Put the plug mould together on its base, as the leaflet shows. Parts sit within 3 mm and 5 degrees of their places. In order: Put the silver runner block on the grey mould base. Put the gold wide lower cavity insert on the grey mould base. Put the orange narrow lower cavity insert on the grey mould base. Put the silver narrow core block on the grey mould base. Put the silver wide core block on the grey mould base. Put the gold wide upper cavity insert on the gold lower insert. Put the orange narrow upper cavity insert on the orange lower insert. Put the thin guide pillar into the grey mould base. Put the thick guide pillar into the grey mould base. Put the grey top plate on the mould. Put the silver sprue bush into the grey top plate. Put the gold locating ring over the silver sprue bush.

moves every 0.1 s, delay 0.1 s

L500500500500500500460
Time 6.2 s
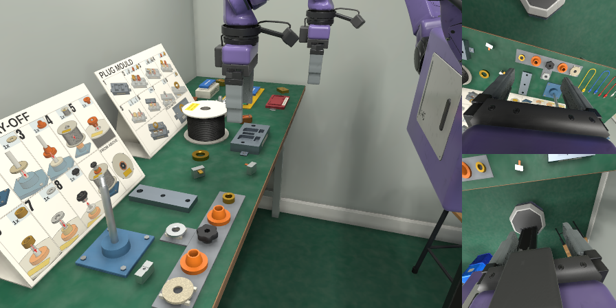C528 R553568479499600500524501597094e623506525 L504566418499600500477500403094e550495350

L498502498500499500460
L495506496500498500460
L488515491500494500473
L481524485500490500500
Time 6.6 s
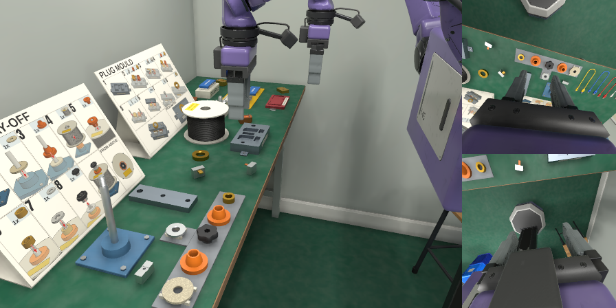C528 R553568479499600500524501597094e623506525 L503567417499600500479500402034e550495350

L473534478500484500500
L469541474500478500500
L466544470500473500500e484515497
L465544469500469500500e483517498
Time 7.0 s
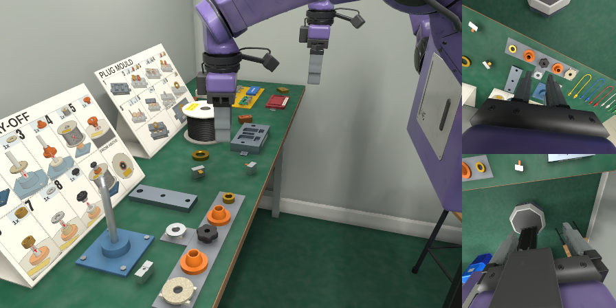C528 R553568479499600500524501597094e623506525 L494579410500600499498499400031e547498350

L464543468500467501500
L463543469500465501500
L463544469500464501500
L463545470500463501500
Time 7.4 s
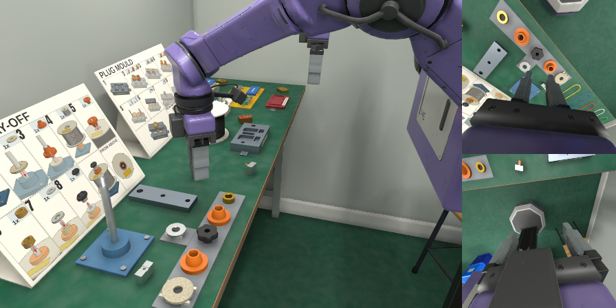C528 R553568479499600500524501597094e623506525 L482593400500600499536499407031e541504350

L463546469500463501500
L463546468500464501500
L463546468500466501500
L463546469500469501500e479543502
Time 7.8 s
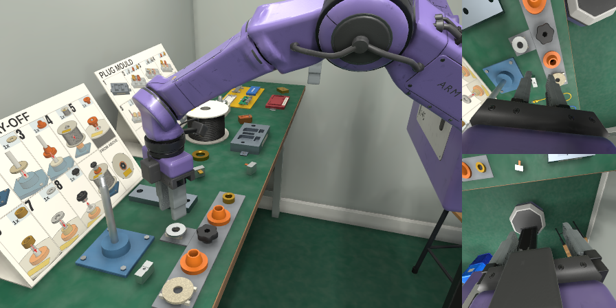C528 R553568479499600500524501597094e623506525 L469609390500600499571499430031e534513353

L466545472500474501500e480545501
L470544475500478501500
L478537481500484501500
L487528488500490501500
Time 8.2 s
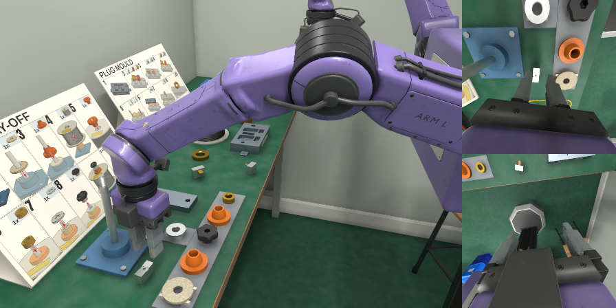C528 R552568479499600500524501597094e623506525 L458624380501600499589499454031e528528353

L494517495
hold
hold
hold
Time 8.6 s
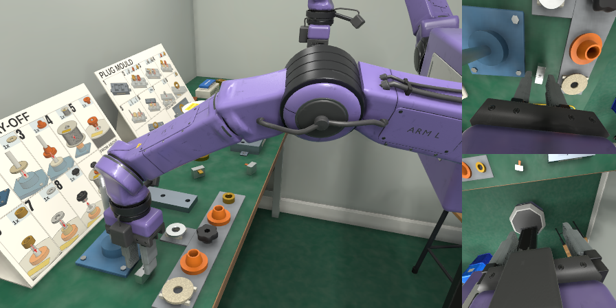C528 R553568479499600500524501597094e623506525 L455630378500600499591500460031e526535354

L502504501500499500500
L504508502
L504512503
L503512502500499500500
L501508501
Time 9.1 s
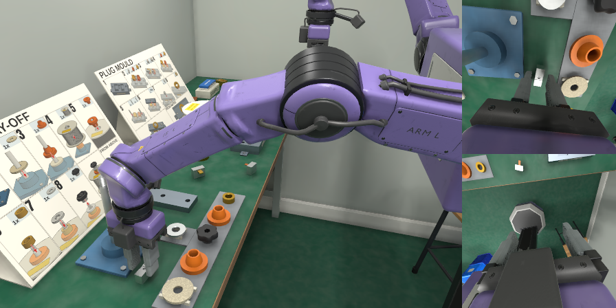C528 R553568479499600500524501597094e623506525 L456632379500600499592500460031e525536355

hold
hold
hold
L500500501500500500469
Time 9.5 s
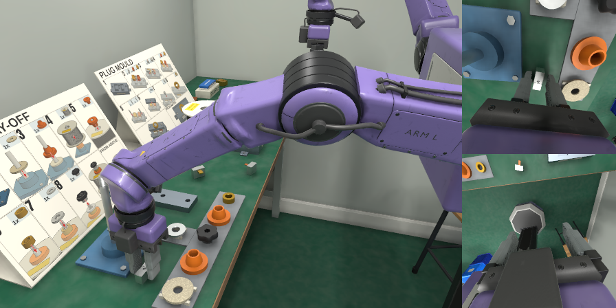C528 R553568479499600500524501597094e623506525 L457634379500600499592500461031e525537355

hold
hold
hold
L501497500
L501492500
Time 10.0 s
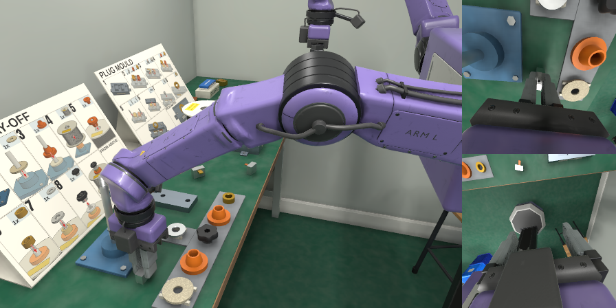C528 R553568479499600500524501597094e623506525 L456634379500600499592500461015e525537355

L500480500
L500466499
L500451499
L501438498
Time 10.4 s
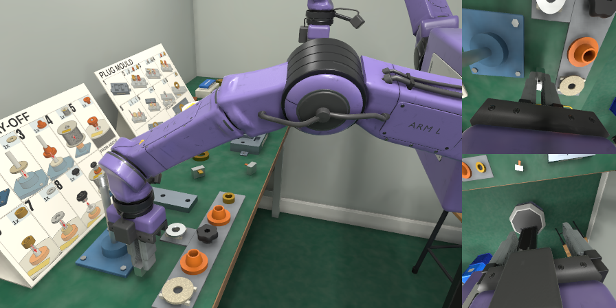C528 R552568479499600500524501597094e623506525 L457627379500600499592500461015e526533355

L500430499e512465490
L500426500
L500430501
L500438501
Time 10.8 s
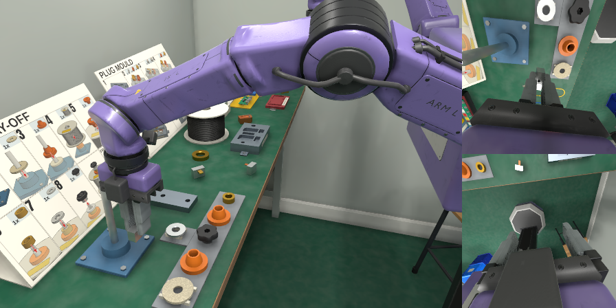C528 R553568479499600500524501597094e623506525 L457604379500600499592500461015e530521352

L500451501
L500464501
L500478501
hold
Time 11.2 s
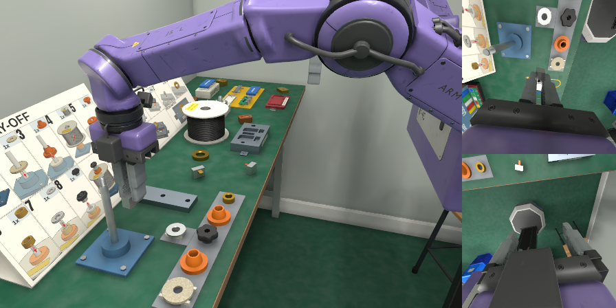C528 R553568479499600500524501597094e623506525 L457588379500600499592500461015e533514351

hold
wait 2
B500500498
B501500493
B501500486
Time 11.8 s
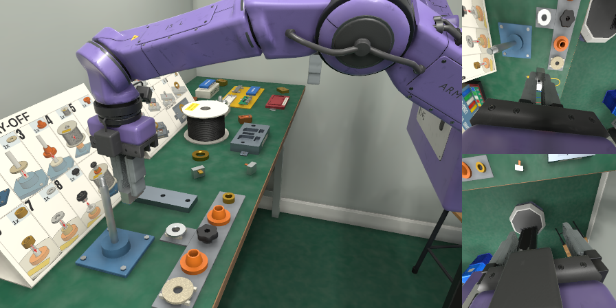C528 R553568479499600500524501597094e623506525 L456587380500600499592500461015e534514352

B502500477
R501500501 B503500469
L501499502 B504500462
B504500455
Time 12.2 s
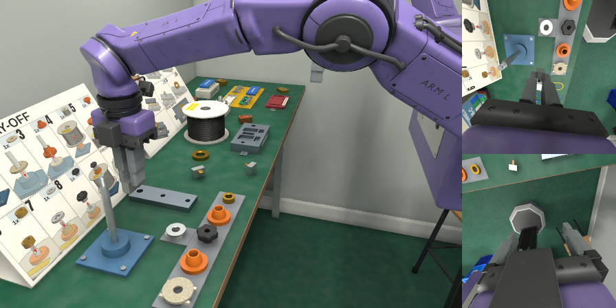C528 R556568484499600500529500596094e629506525 L455587390500600499590500456015e530514357

B504500448
B505500442
R501500501 B506500436
R501500501 L500499501 B507500431
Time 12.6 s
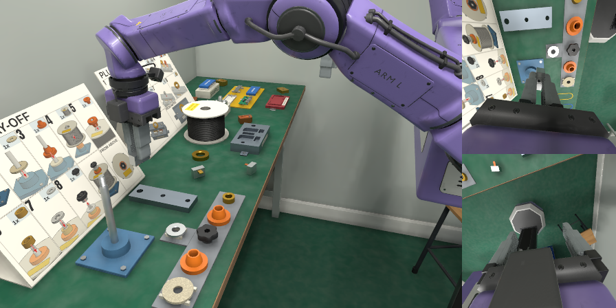C528 R567568493499600500543501590094e645506524 L453587415500600499583500444015e523514372

B507500426
B507499422
L501499501 B507499417
B508499415
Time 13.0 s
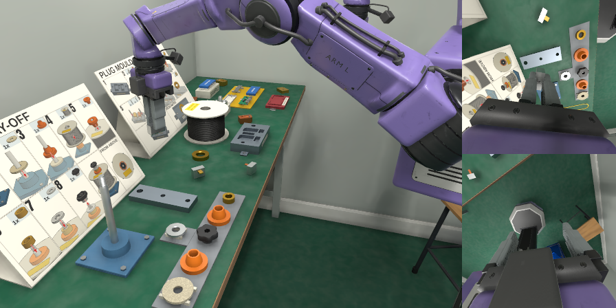C528 R584568505499600500560501580094e667506519 L456587452500600499569499428015e516514395

B508499413
B508499411
B508499410
B508499410
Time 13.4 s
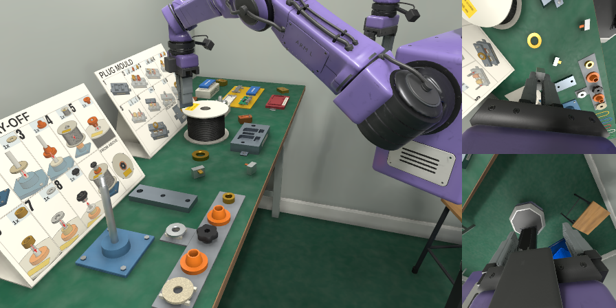C528 R607568514499600500578501563094e691506507 L470587494500600499549499413015e514514424

B508499411
B508499412
B508499415
B508499417
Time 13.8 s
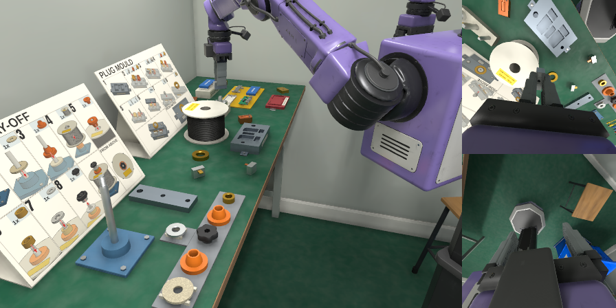C528 R632568517499600500591501541094e711506489 L494586531499600499526499403015e520514453

B507499420
B507499424
L500499499 B506499429
B506499435
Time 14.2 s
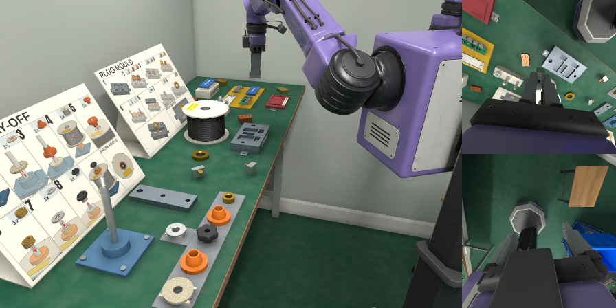C528 R655568514499600500598501519094e726506469 L524587560499600499503499400015e531514478

B505499440
L499499499 B505499447
B504499453
L499499499 B503499460
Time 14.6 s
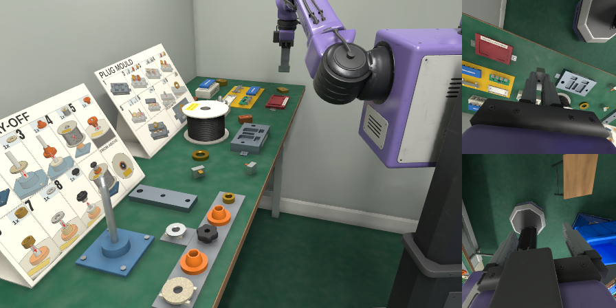C528 R671568508499600501600501502094e733506451 L550587576499600500486499401015e543514494

B503499467
L498500499 B502500475
R499500500 B502500483
R498500501 L498500499500500499500 B501500490
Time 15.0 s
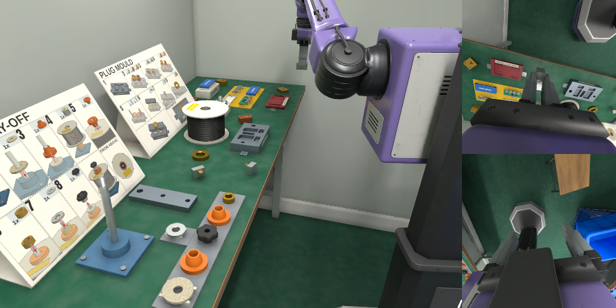C528 R680568503499600501600501492094e736506441 L566586583499600500476500403015e551514502

L498499499 B503500496
B510500500
B523500501
B536500502
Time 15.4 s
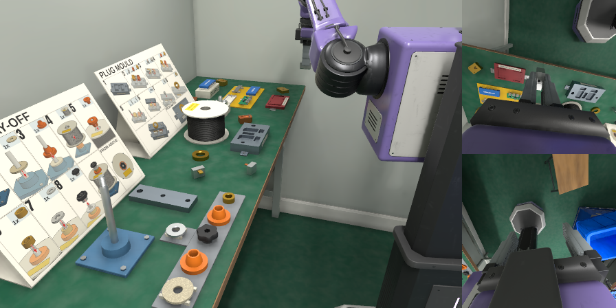C528 R681568504499600501599501490094e736506441 L569586585500600500474500403015e552514505

B547500503
B556500503
B563500503
B567500502
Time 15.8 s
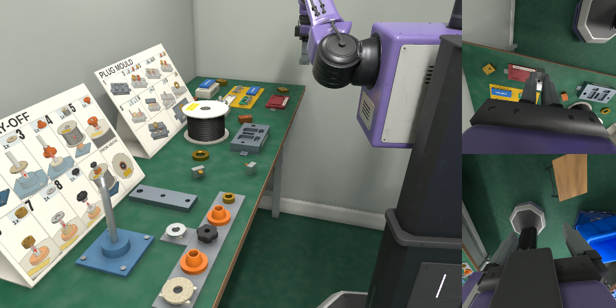C528 R683568522499600501599501490094e738506458 L571586603500600500474500403015e554514523

B569500501
B569500501
B566500501
B560500501
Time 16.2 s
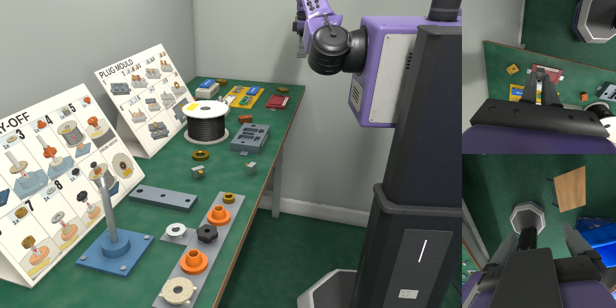C528 R686568549499600501599501490094e741506486 L573586630500600500474500403015e556514550

B552500501
B543500501
B531500501
B519500501
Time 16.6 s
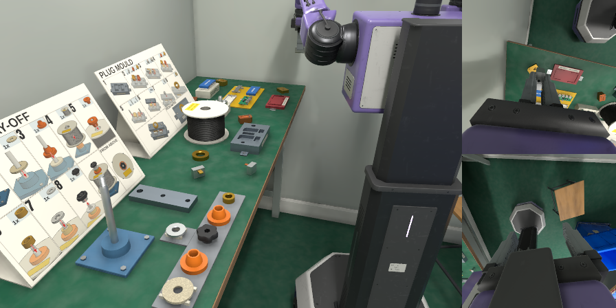C528 R688568572499600500600501490094e743506508 L575587653500600499474499403015e558514572

hold
B502500504
B501500509
B502500517
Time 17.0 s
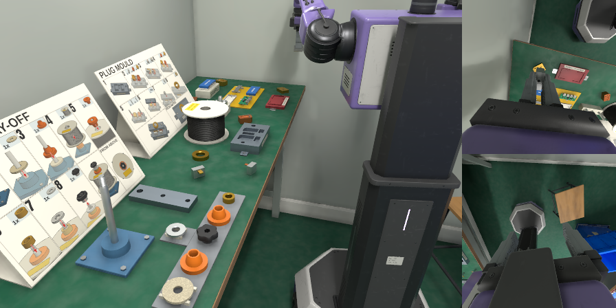C528 R687568577499600500600501491094e743506514 L574587657500600500475499403015e558514576

L500501502 B504500525
L499501502 B506501533
B507501540
L498500499 B508501546
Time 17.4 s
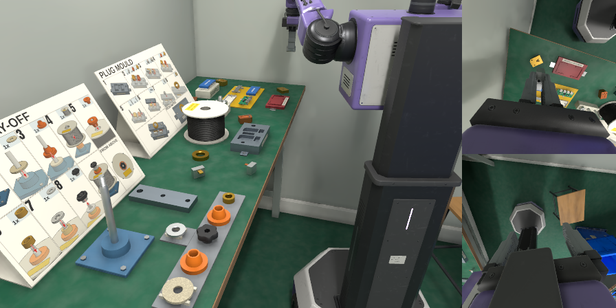C528 R682568582499600501600501497094e741506523 L564586655500600500482500402015e553514573

R499499499 B509501552
B510501558
R499500501 L499500500 B511501564
B512501569
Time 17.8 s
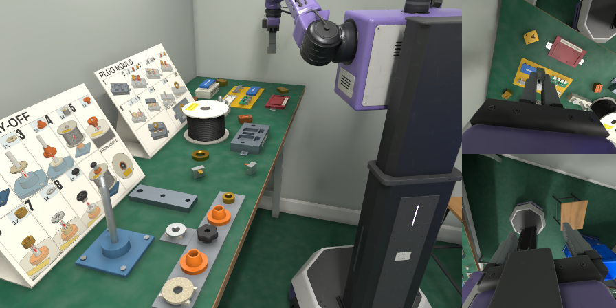C528 R668568593499600501599501512094e735506543 L541586648500600500496500400015e541514566

B512501573
L499499499 B513501577
B514501580
B515502584
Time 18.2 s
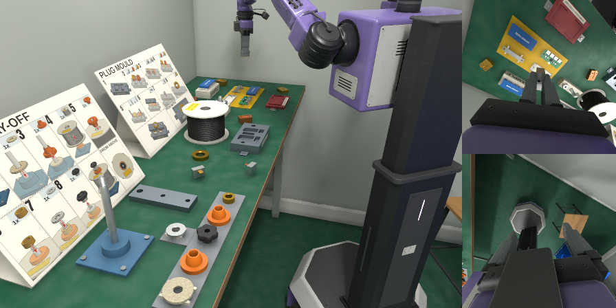C528 R646568605499600500595501532094e722505570 L510587632500600500516500401015e528514552

R499500500 B515502586
B515502588
B515502588
L500499499 B515502590
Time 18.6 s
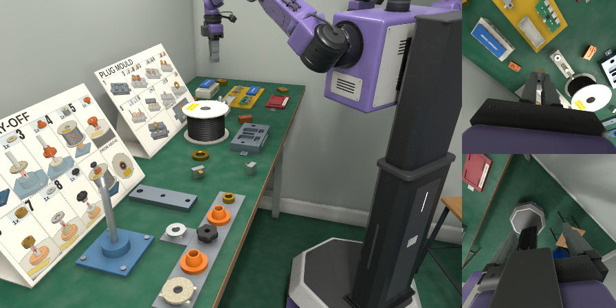C528 R618568613499600500584501554094e700505598 L479587607500600500540500408015e516513533

L500499499 B515502590
B515502589
B515502588
B515502586
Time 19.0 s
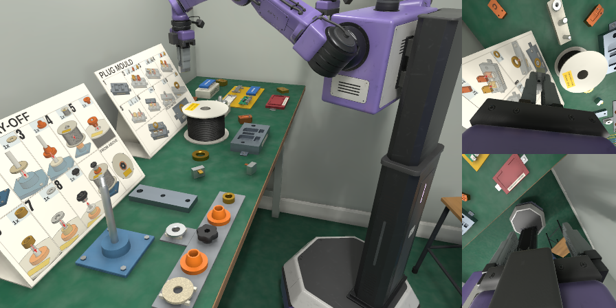C528 R587568614499600500568501574094e670505620 L454587572500600500562500421015e509514510

B515502584
B514502582
B513502579
B512502575
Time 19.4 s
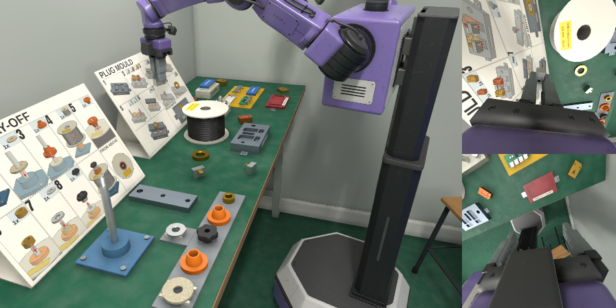C528 R558568607499600500548501588094e637505633 L440587535500600500579500439015e507514488

L501499500 B512502570
B511501565
B510501560
B509501556
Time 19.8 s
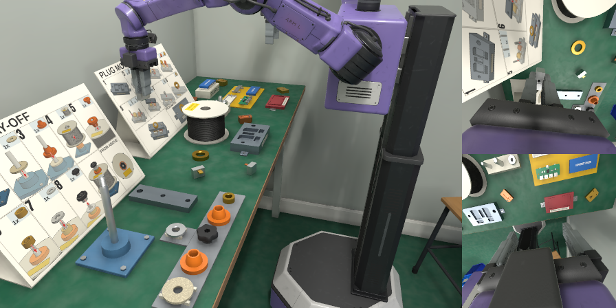C528 R535568596499600500529501596094e608505638 L435587501500600500590500456015e510514469

L501499501 B508501551
B507501544
B506501537
R502500501 B505501530
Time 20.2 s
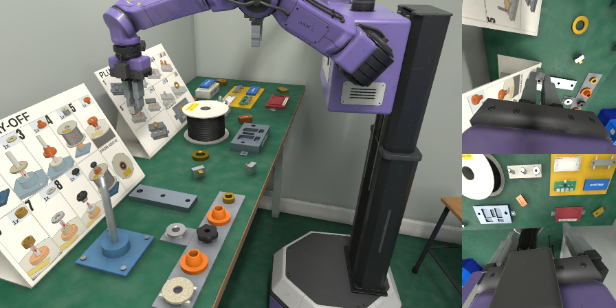C528 R521568586499600500515500599094e587505638 L435587477500600500595500470015e515514456

L500499501 B504501523
B502501516
R501500502 L500499502 B501501510
hold
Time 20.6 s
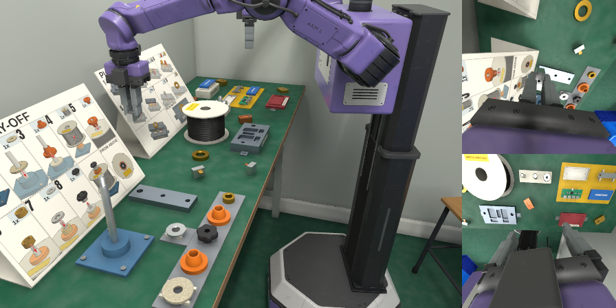C528 R515568580499600500508501600094e578505637 L437587466500600500597500476015e517514451

R501499501
hold
hold
hold
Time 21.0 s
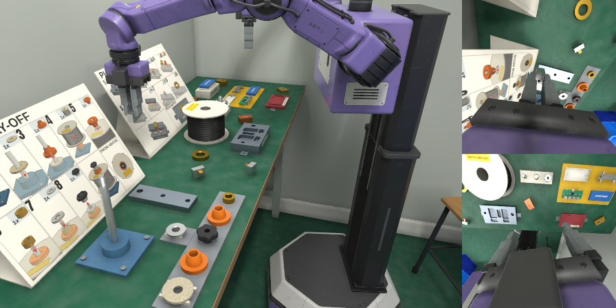C528 R515568580499600499507501600094e577506637 L437587465500600500597500477015e518514451

L505502504500501500500 B500500500
L512504510500504500500
L523508519500508500500
L534512528500513500500
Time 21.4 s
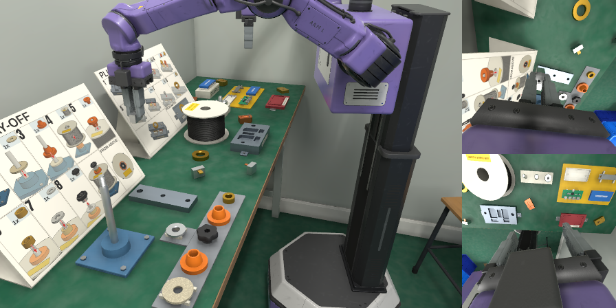C528 R515568580499600499507501600094e577505637 L439588467500600500597500475015e518513451

L543516535500519500500
L548519539500524500500
L550520540500529499500e515482499
L551521541500532499500e512486499
